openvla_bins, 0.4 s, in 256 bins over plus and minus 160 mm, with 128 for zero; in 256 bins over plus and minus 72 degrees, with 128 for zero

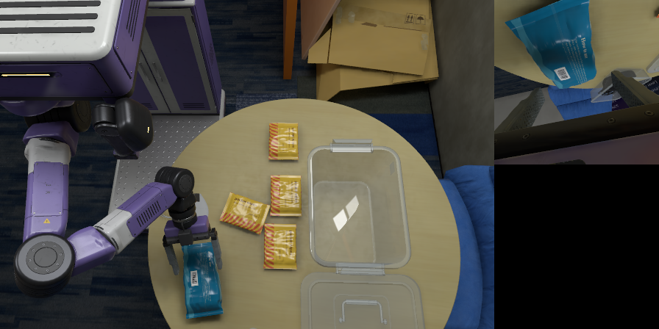R -135 279 1082, 17 90 39, 99 -15 -8, 110. Camera 1209, -6 -38 -92

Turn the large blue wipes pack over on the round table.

125 127 130 126 122 129 255
